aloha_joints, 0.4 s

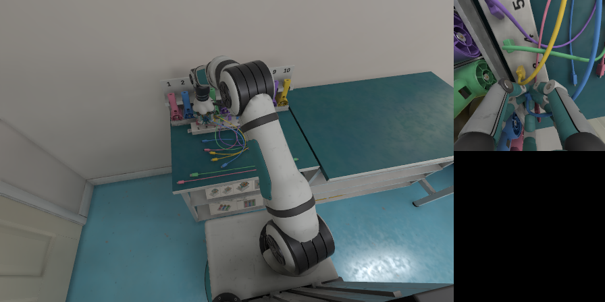R joints -15 48 75 1 56 -95, 687 167 49, 0 1 -100, -33 94 1, 9, tips 0 -14 145, 10 -3 143, 6 8 143, -7 11 145, -11 -3 144. Torso joints 622. Base. Head -10 56. Camera 11 175 756, 55 -10 -83, -17 -99 0
[-0.256, 0.846, 1.314, 0.010, 0.980, -1.654, 0.05, 0.000, -0.014, 0.145, 0.010, -0.003, 0.143, 0.006, 0.008, 0.143, -0.007, 0.011, 0.145, -0.011, -0.003, 0.144, 0.622, 0.000, 0.000, 0.000, -0.172, 0.973]

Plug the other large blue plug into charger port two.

[-0.258, 0.847, 1.316, 0.003, 0.979, -1.653, 0.00, 0.000, 0.005, 0.133, -0.011, 0.004, 0.127, -0.007, -0.010, 0.127, 0.008, -0.011, 0.126, 0.012, 0.004, 0.126, 0.621, 0.000, 0.000, 0.000, -0.172, 0.973]
